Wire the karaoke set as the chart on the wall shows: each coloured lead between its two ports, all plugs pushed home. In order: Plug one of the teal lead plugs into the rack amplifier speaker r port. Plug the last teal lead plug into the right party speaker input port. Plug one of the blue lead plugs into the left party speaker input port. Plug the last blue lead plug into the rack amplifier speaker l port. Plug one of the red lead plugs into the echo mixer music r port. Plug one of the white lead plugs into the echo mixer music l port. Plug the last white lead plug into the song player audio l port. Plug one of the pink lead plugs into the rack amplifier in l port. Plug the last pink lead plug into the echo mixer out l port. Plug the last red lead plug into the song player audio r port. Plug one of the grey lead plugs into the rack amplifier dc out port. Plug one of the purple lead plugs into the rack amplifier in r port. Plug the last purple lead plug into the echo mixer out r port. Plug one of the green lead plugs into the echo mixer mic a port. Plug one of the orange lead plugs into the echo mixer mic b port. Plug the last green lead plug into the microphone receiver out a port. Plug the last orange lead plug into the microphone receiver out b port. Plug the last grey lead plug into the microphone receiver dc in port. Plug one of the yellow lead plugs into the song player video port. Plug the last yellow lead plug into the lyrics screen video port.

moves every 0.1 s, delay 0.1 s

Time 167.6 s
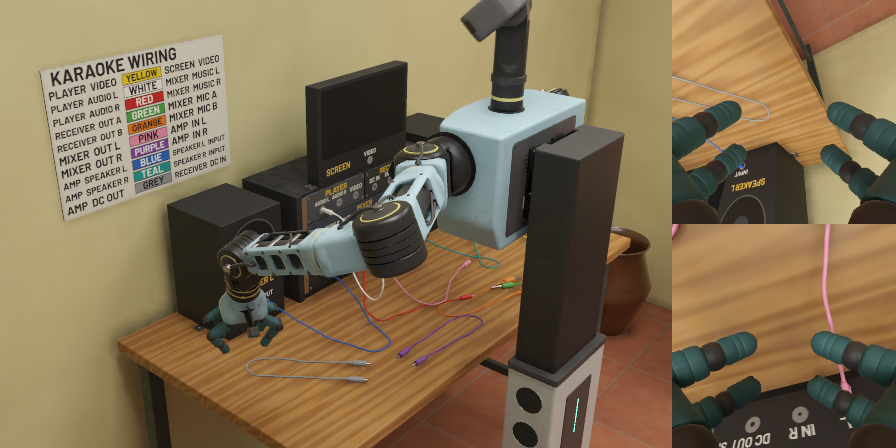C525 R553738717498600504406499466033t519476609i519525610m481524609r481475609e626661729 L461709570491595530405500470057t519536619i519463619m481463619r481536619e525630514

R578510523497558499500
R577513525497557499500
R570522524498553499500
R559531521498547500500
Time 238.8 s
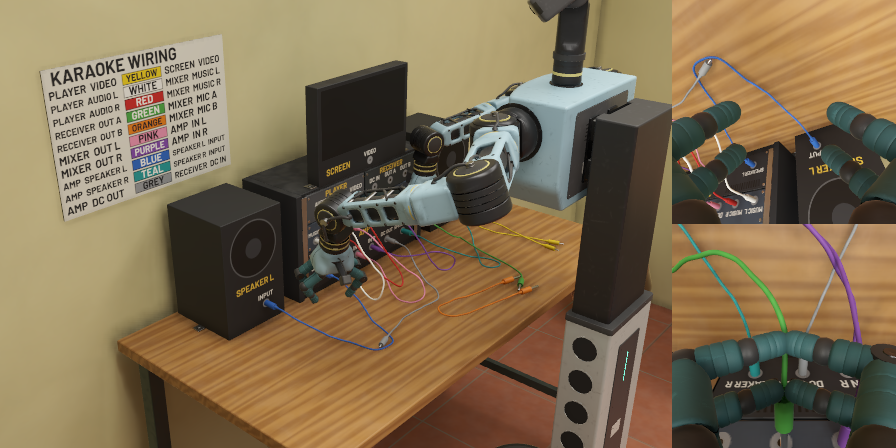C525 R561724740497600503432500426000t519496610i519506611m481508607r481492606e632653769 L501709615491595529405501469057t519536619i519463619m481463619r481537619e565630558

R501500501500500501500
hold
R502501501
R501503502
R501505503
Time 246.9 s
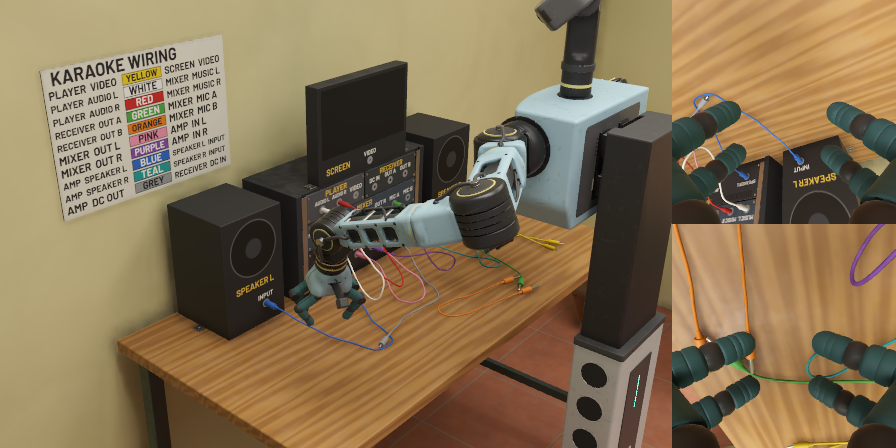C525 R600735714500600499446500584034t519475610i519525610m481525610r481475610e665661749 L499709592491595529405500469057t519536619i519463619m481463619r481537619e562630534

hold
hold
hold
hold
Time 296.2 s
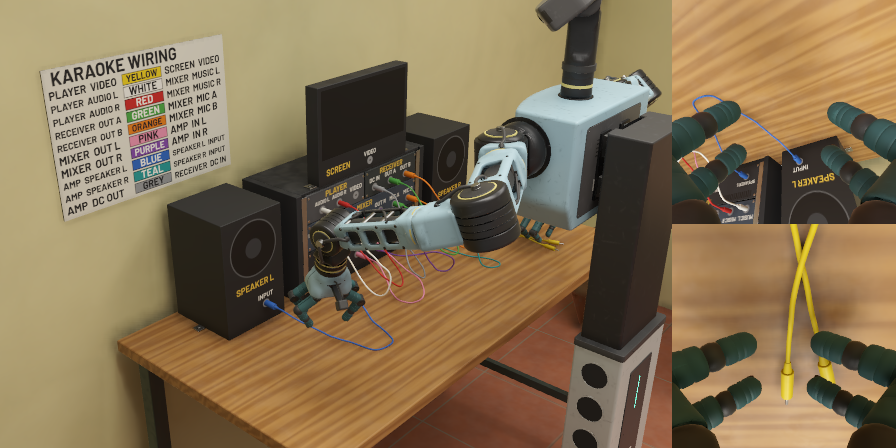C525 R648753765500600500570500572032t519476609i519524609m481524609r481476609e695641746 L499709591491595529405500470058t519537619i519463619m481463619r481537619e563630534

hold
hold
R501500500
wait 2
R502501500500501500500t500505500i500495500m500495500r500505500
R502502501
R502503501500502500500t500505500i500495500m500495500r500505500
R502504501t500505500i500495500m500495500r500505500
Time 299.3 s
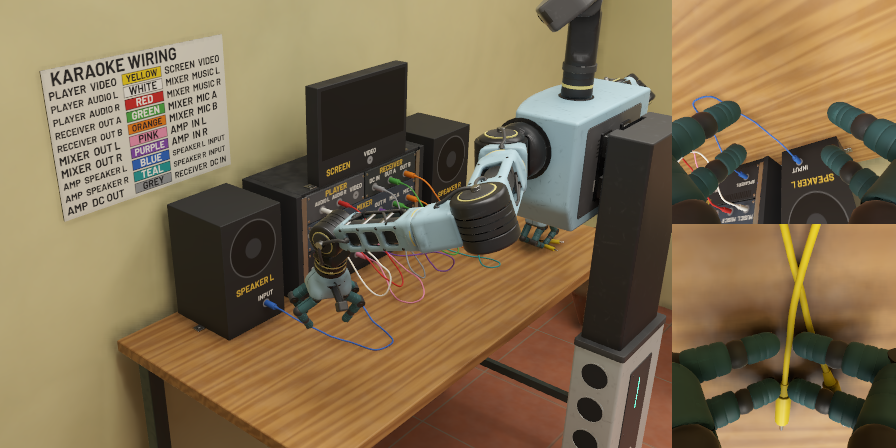C525 R648759766499600501572500570006t519492608i519514608m481509607r481491608e692644747 L499709590491595529405500470058t519537619i519463619m481463619r481537619e563630534

Rt500504501i500501501
Rt500504501
Rt500504501
Rt500504501r500498502
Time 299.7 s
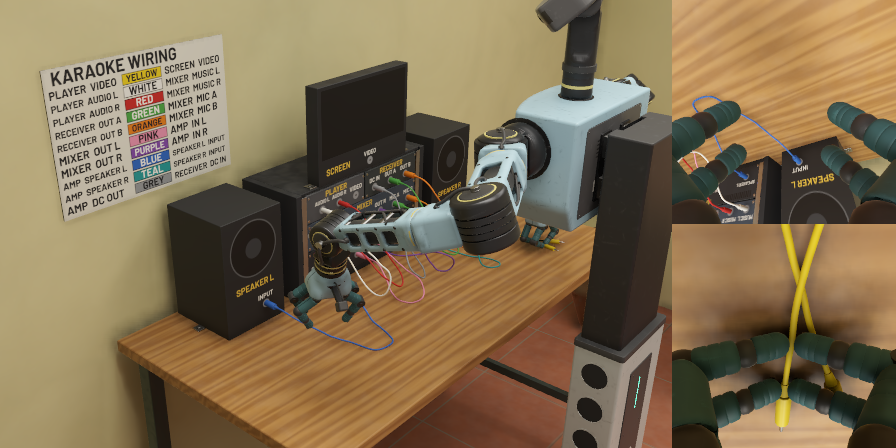C525 R648759766499600501571500570001t519496608i519514607m481510607r481491607e692644747 L499709590491595529405500470058t519537619i519463619m481463619r481537619e563630534

R502506501t500501499i500497499m500497499r500503499
R502502501t500505496i500489494m500490494r500510494
R502496501t500509492i500483488m500484488r500516488
R502488501t500510491i500482487m500484488r500516486
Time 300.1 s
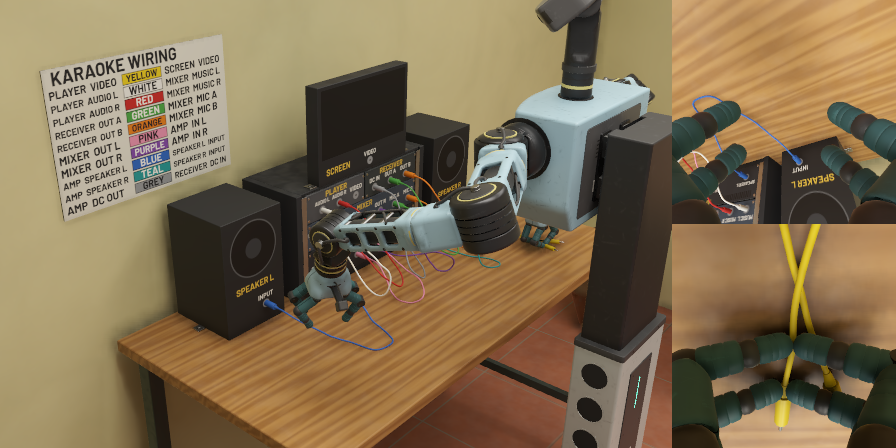C525 R648759766499600501571500570000t519498607i519513607m481508606r481492607e692644747 L499709591491595529405500470058t519537619i519463619m481463619r481537619e563630534

R501479500t500508493i500486490m500487490r500514489
R500473499i500487491m500487491r500513490
R500475499t500507495i500489493m500489493r500512492
Rt500508493i500487490m500487490r500513489
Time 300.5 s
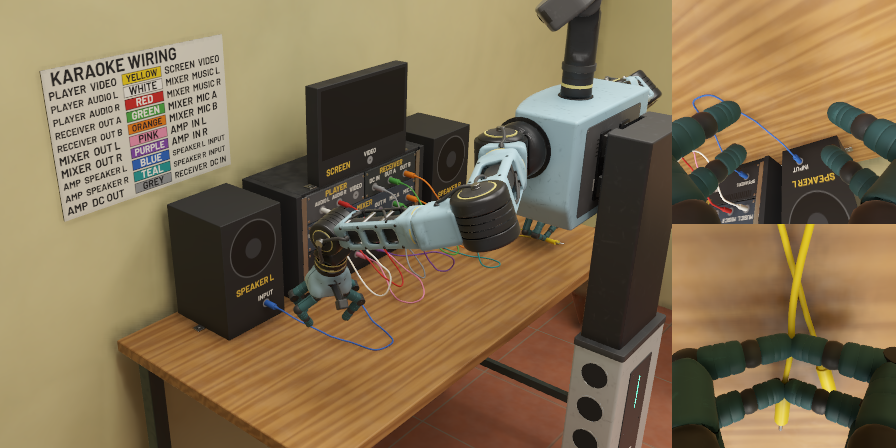C525 R649752766498600500571501570000t519499607i519510606m481507607r481494607e697641745 L499709591491595529405500470058t519537619i519463619m481463619r481537619e563630534

R501493500t500509492i500485489m500485488r500515487
Rt500508494i500488492m500488491r500512490
Rt500505497i500493496m500492495r500508494
Ri500494496m500493495
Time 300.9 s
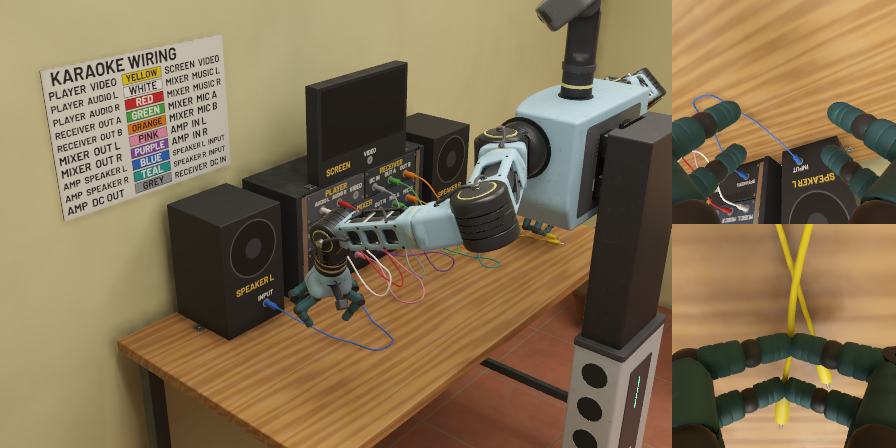C525 R649750766498600500571501570000t519499608i519510607m481507607r481493608e698640744 L499709591491595529405500470058t519537619i519463619m481463619r481537619e563630534

Ri500493496r500508495
hold
R501499500
R501492499498500498500r500508494
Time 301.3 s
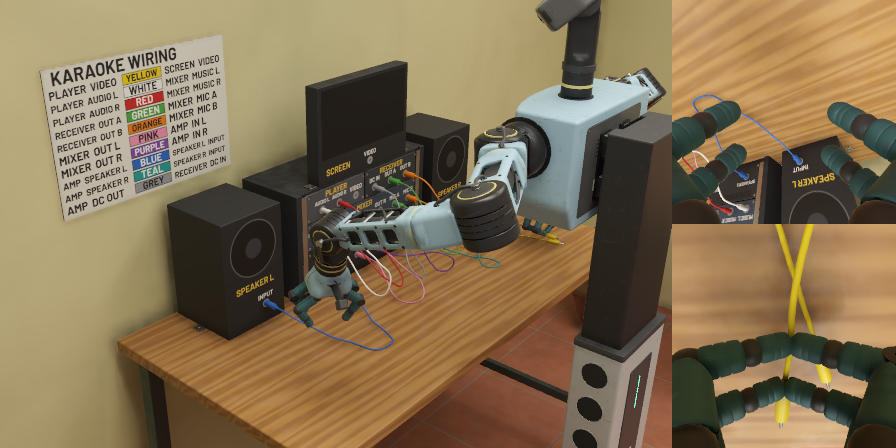C525 R649750766498600500571501570000t519499608i519510608m481507608r481494608e698640744 L499709591491595529405500470058t519537619i519463619m481463619r481537619e563630534

R499482497496499496500
R493467486494494494500
R485454473494487493500t500506495i500491494m500491494r500509493
R476450455494475492500t500507494i500490492m500490492r500511491
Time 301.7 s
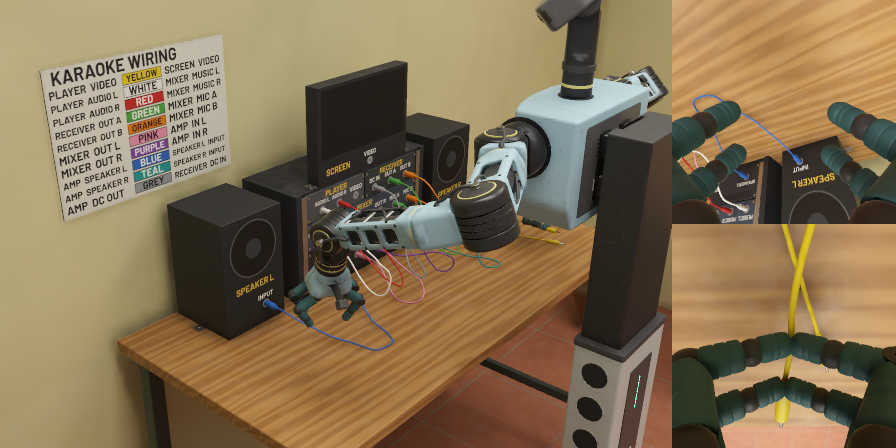C525 R647743764503600496569501572000t519499608i519510608m481507608r481494608e699639744 L499709591491595529405500470058t519537619i519463619m481463619r481537619e563630534

R468451442495465492500t500508493i500488491m500488490r500512489
R463455434496458491500t500509492i500486489m500486489r500514488
R459458431497455491500t500510491i500485488m500485487r500515486
R455462431498454492500t500511490i500483486m500484485r500517484e448511524
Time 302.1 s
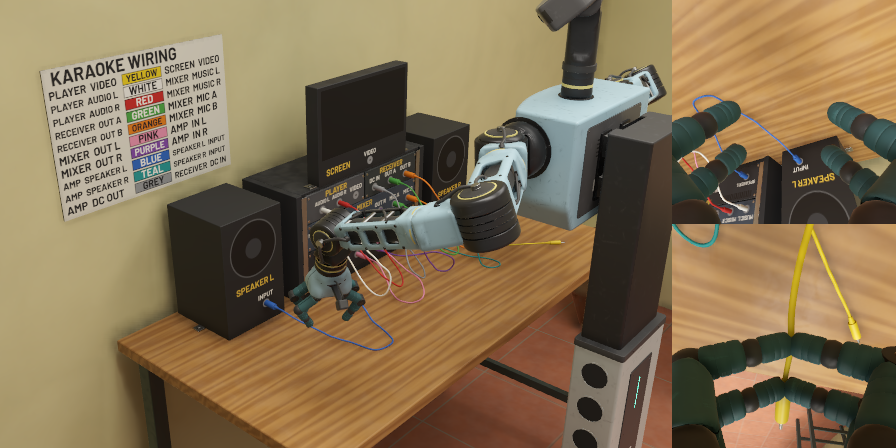C525 R637728745514599494537500593000t519499608i519510607m481507608r481494608e698637745 L499709591491595529405500470058t519537619i519463619m481463619r481537619e563630534

R451465432498454492500e430511527
R448468434500453493500e413511524
R445471437500453494500e400510515
R443473438501454495500e395509504
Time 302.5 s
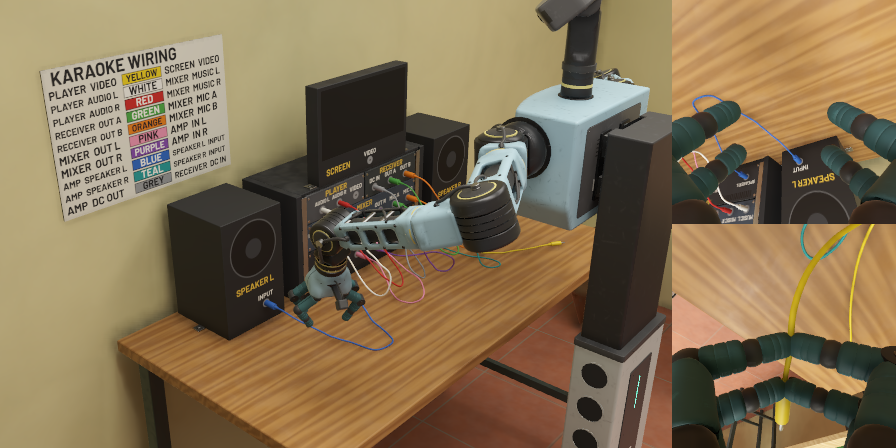C525 R621716724523597504485500599000t519499608i519510607m481507608r481494608e678641753 L499709591491595529405500470058t519537619i519463619m481463619r481537619e563630534

R443474439501454497500e395504491
R443474439501454498500e399500479
R444474440500454499500e407495469
R444475440499454500500e415487461
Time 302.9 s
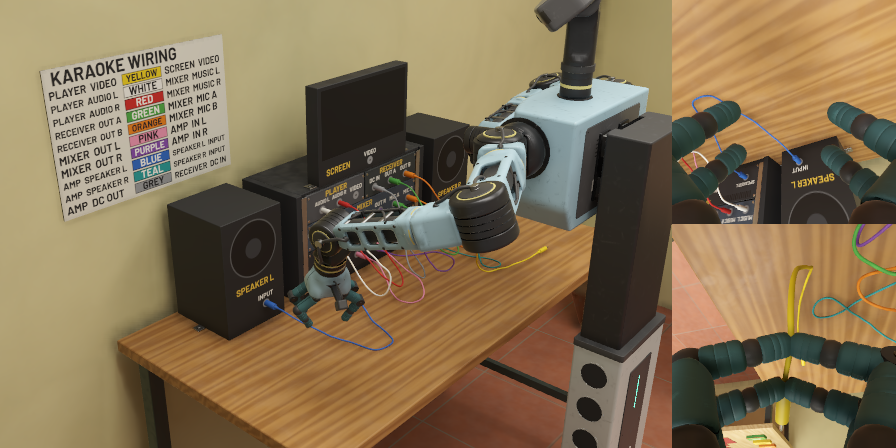C525 R601708705522596518437500578000t519499608i519509607m481507608r481494608e643643752 L499709591491595529405500470058t519537619i519463619m481463619r481537619e563631534

R444474443499455501500e425474457
R441475450498455502500e439474457
R437476462497454502500e454477461
R433479484496454502500e473481475
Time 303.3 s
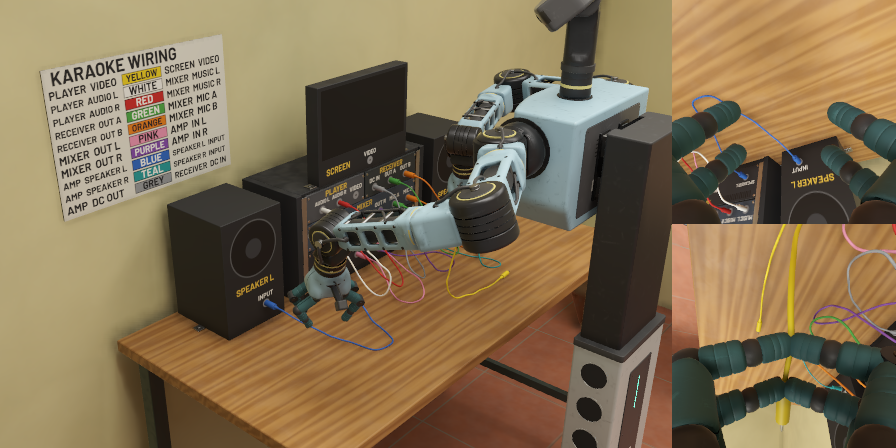C525 R581699687511596526407501536000t519499608i519509607m481507608r481494608e617637739 L499709591491595529405500470058t519537619i519463619m481463619r481537619e563630534

R432482507495454501500
R433486530494454501500
R436490545493454501500m500483485
R438495554493454500500
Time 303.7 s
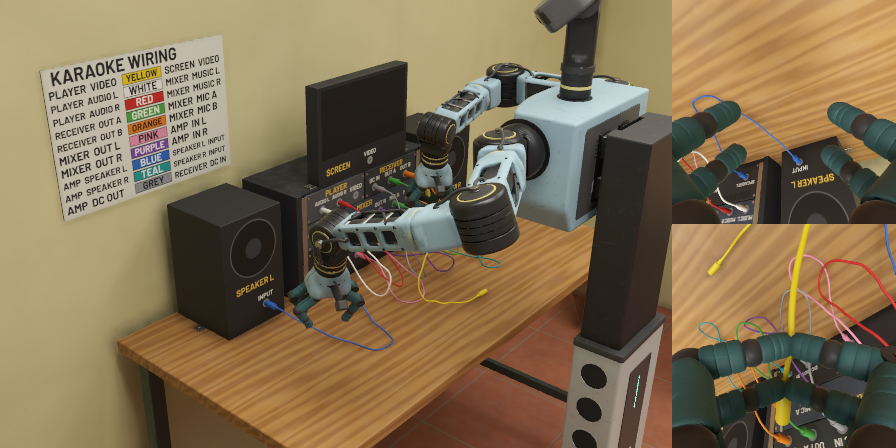C525 R558694689499597522401503484000t519499608i519509607m481507608r481494608e610632733 L499709591491595529405500470058t519537619i519463619m481463619r481537619e563631534

R441502557493455499500
R446515554493459498500
R454528548493464498500
R468531536494476497500
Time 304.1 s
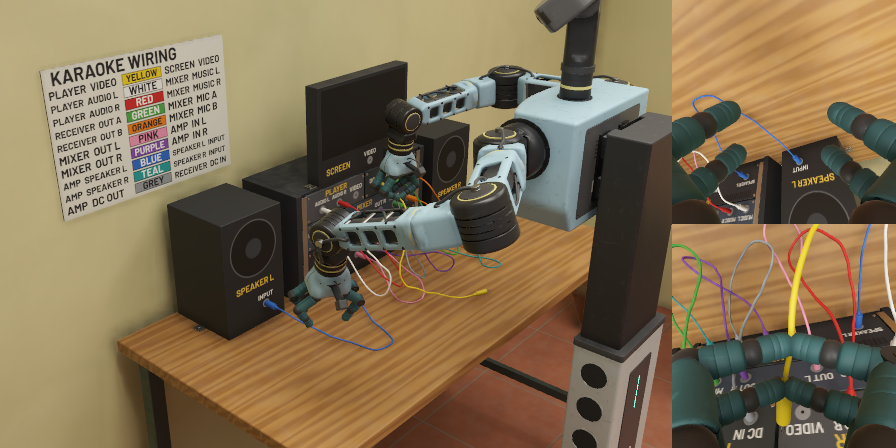C525 R537697707494599510424502435000t519499608i519509607m481507608r481494608e610635733 L499709591491595529405500470058t519537619i519463619m481463619r481537619e563631534

R481528525494487497500
R492518514496495498500
hold
hold
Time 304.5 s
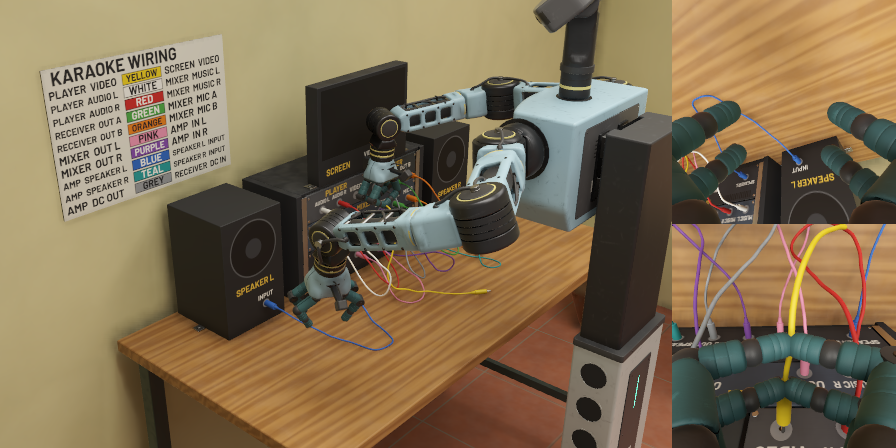C525 R532704713497600503432500427000t519499608i519509607m481507608r481494608e608640730 L499709591491595529405500470058t519537619i519463619m481463619r481537619e563631534

Rt500509492i500487490m500486488r500514488
Rt500507495i500491494m500490492r500510492
R501500501t500505496i500493495m500492494r500508494
Rt500506496i500493495
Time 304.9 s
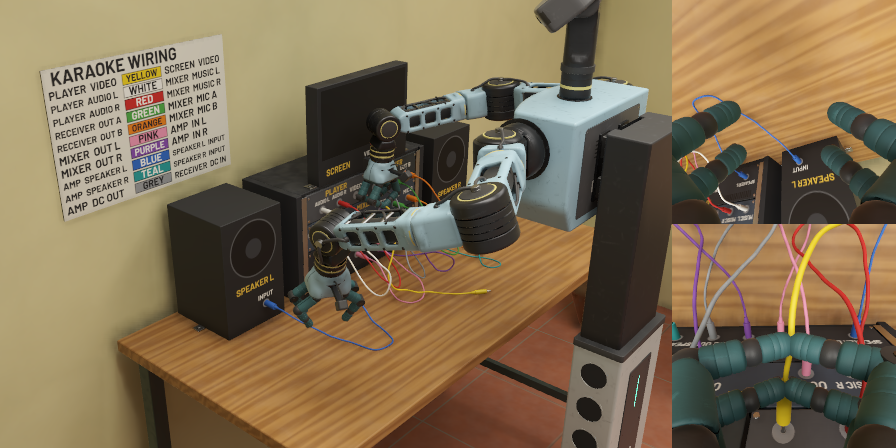C525 R532705713496600504432500427000t519499609i519510608m481507608r481494608e608640730 L499709591491595529405500470058t519537619i519463619m481463619r481537619e563631534

hold
hold
hold
hold
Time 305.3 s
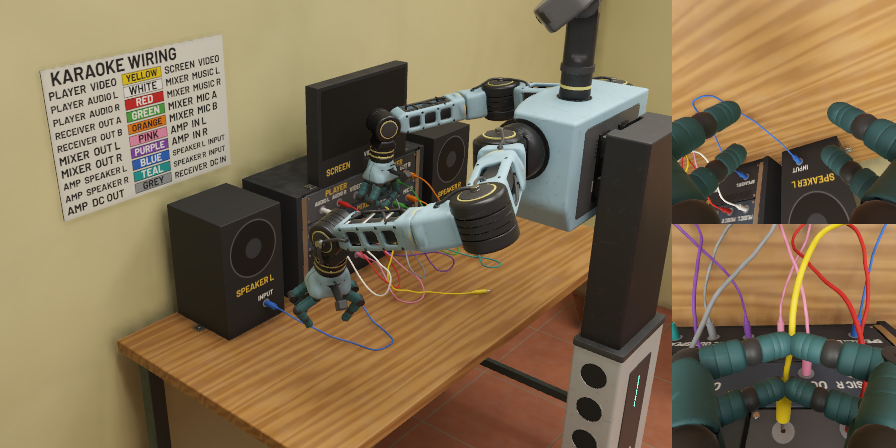C525 R532705713496600504432500427000t519499609i519510608m481507608r481494609e608640730 L499709591491595529405500470058t519537619i519463619m481463619r481537619e563631534

hold
hold
hold
hold
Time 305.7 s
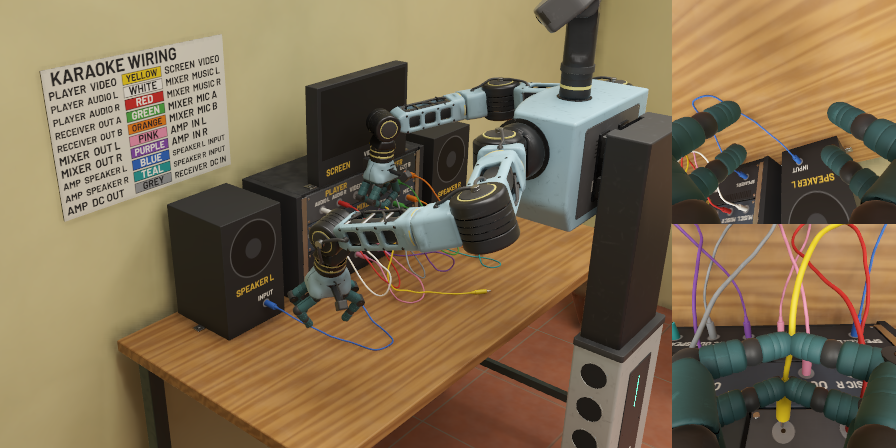C525 R532705713496600504432500427000t519499609i519510608m481507608r481494609e608640730 L499709591491595529405500470058t519537619i519463619m481463619r481537619e563631534

hold
hold
R501500501500499500500
R500500503500497500500
R500500505500495500500
